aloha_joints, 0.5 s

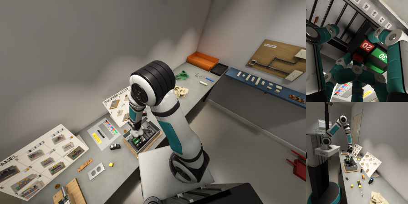R joints -35 29 135 2 15 -69, 352 210 110, 1 2 -100, -23 97 1, 47, tips 0 -61 147, 43 -15 147, -12 -17 93, -7 10 148, -12 -6 148. Torso joints 831. Base. Camera 12 168 923, 62 -15 -77, -23 -97 0
[-0.615, 0.504, 2.355, 0.029, 0.261, -1.212, 0.29, 0.000, -0.061, 0.147, 0.043, -0.015, 0.147, -0.012, -0.017, 0.093, -0.007, 0.010, 0.148, -0.012, -0.006, 0.148, 0.831, 0.000, 0.000, 0.000]

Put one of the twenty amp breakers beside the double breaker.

[-0.616, 0.490, 2.370, 0.033, 0.260, -1.214, 0.28, 0.000, -0.061, 0.146, 0.036, -0.013, 0.147, -0.012, -0.017, 0.094, -0.004, 0.008, 0.147, -0.010, -0.005, 0.147, 0.828, 0.000, 0.000, 0.000]
